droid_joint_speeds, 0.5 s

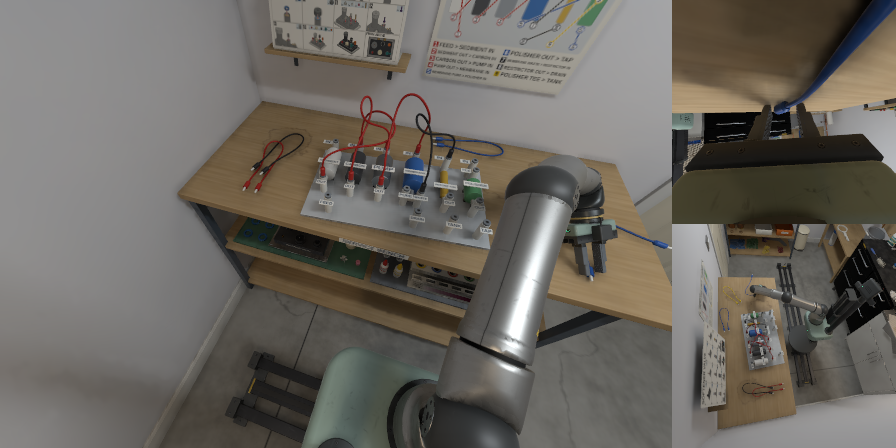R joints 5 66 -36 63 -11 87 -56, 499 -348 816, -70 -39 -60, 48 -88 1, 35. Torso joints 420. Base. Camera 2 173 1423, 56 19 -80, 32 -95 0

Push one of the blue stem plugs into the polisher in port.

[0.00, -0.02, 0.00, -0.01, 0.00, 0.02, -0.01, 1.00, 0.000, 0.000, 0.000, 0.000]
